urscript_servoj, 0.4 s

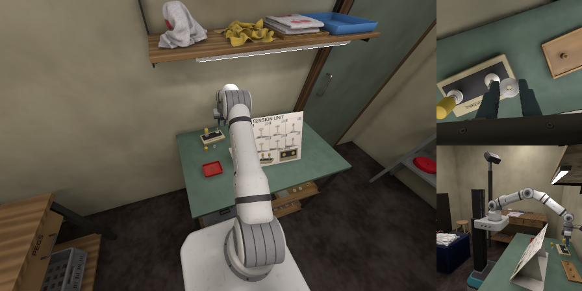R joints 12 63 59 -1 51 0, 779 -151 111, 12 -3 -99, -21 -98 1, 26. Torso joints 579. Base. Head -18 48. Camera -1 126 809, 64 -21 -74, -31 -95 0
servoj([0.2055, 1.0986, 1.0319, -0.0088, 0.8872, 0.0083])
rq_move(195)
set_torso([0.579])
set_base([0.000, 0.000, 0.0000])
set_head([-0.3116, 0.8363])

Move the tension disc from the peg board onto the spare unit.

servoj([0.1640, 1.0941, 1.0711, 0.0000, 0.8507, -0.0004])
rq_move(255)
set_base([0.000, 0.000, -0.0001])
